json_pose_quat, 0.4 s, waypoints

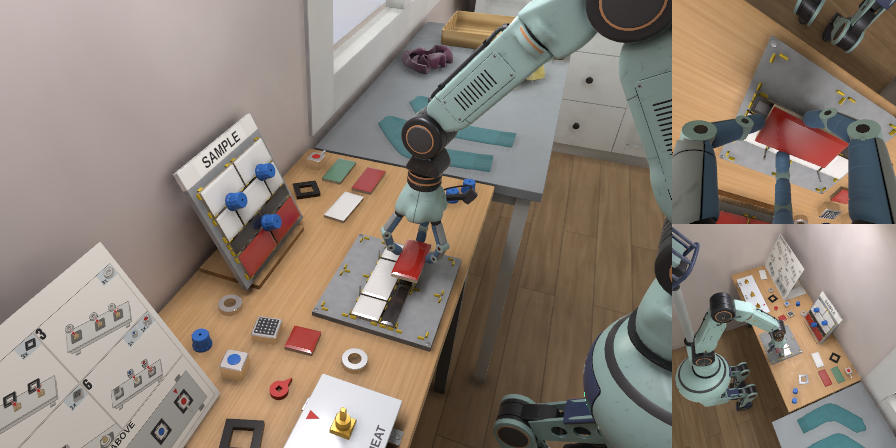R 385 -59 61, 1 1 -100, 0 100 1, 51, tips 0 -32 142, 31 15 143, -30 16 142. Base. Camera 213 735 732, 31 -73 -61, -92 -39 -1
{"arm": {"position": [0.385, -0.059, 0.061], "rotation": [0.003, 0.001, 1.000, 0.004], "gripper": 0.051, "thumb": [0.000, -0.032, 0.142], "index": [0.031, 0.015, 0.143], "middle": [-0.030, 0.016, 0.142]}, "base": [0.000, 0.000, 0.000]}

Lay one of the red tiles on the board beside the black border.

{"arm": {"position": [0.344, -0.081, 0.059], "rotation": [-0.004, 0.002, 1.000, 0.004], "gripper": 0.036, "thumb": [0.000, -0.030, 0.142], "index": [0.021, 0.013, 0.140], "middle": [-0.021, 0.013, 0.140]}}
